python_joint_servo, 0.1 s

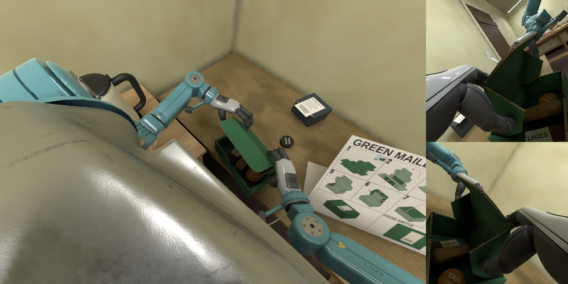R joints 53 27 -106 112 -34 -51 103, 362 67 143, 32 47 -82, 70 47 54, 61, tips 14 9 124, 21 85 126, 4 84 125. L joints 10 25 9 83 94 -86 -74, 408 238 144, 5 -57 -82, -37 75 -55, 61, tips 15 -9 124, 20 -85 125, 4 -84 126. Torso joints 418. Base. Head 45 60. Camera 83 47 658, 36 36 -86, 71 -71 0
right.servo_j([0.926, 0.465, -1.853, 1.961, -0.588, -0.889, 1.795])
right.gripper.move(0.061)
right.move_thumb(0.014, 0.009, 0.124)
right.move_index(0.021, 0.085, 0.126)
right.move_middle(0.004, 0.084, 0.125)
left.servo_j([0.177, 0.429, 0.149, 1.448, 1.635, -1.505, -1.290])
left.gripper.move(0.061)
left.move_thumb(0.015, -0.009, 0.124)
left.move_index(0.020, -0.085, 0.125)
left.move_middle(0.004, -0.084, 0.126)
torso.move(0.418)
base.move(0.000, 0.000, 0.000)
head.move(0.783, 1.041)

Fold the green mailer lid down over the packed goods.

right.servo_j([0.880, 0.421, -1.880, 1.935, -0.650, -0.983, 1.750])
right.gripper.move(0.059)
right.move_thumb(0.016, 0.010, 0.124)
right.move_index(0.022, 0.083, 0.126)
left.servo_j([0.108, 0.411, 0.183, 1.479, 1.636, -1.471, -1.389])
left.gripper.move(0.058)
left.move_thumb(0.016, -0.010, 0.124)
left.move_index(0.020, -0.083, 0.125)
